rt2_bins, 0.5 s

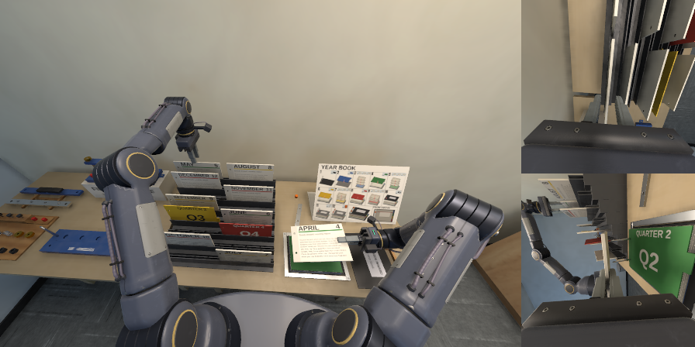R 370 -292 930, 0 98 -21, 0 -21 -98, 5. L 624 320 1114, 0 0 -100, -100 1 0, 26. Base. Camera 55 4 1595, 71 4 -70, 5 -100 0

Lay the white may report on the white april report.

0 127 127 103 128 128 128 255 128 128 99 128 128 128 196 128 128 128
